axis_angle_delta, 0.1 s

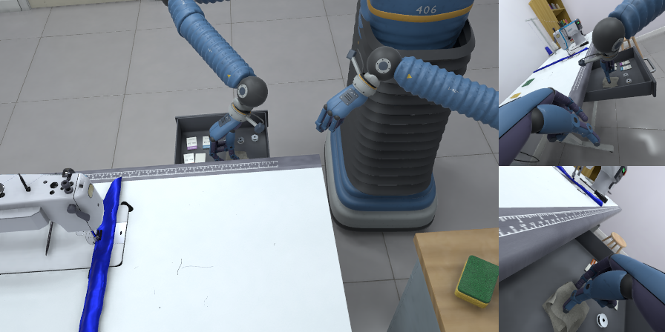R 416 -583 18, 13 6 -99, 21 -98 -4, 15, tips 17 18 145, 15 62 142, 7 35 80, -9 31 71. L 401 -290 142, -15 -19 -97, -64 77 -5, 15, tips 16 -20 144, 15 -66 142, 6 -34 81, -9 -31 71. Camera 1383 -429 1148, -64 -6 -77, -3 100 -5

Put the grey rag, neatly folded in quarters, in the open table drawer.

right position: 0.0 0.4 0.1; rotation: -0.97 -0.21 -0.07 6.5; gripper: 0.3; thumb: -0.1 1.0 0.0; index: 0.1 -1.0 -0.3; middle: 0.0 -0.1 -0.2; ring: 0.0 0.1 -0.3
left position: 0.0 0.0 0.0; gripper: 1.5; thumb: -0.1 0.4 -0.1; index: 0.0 0.0 0.0; middle: 0.1 -0.1 0.0; ring: 0.0 0.1 0.0
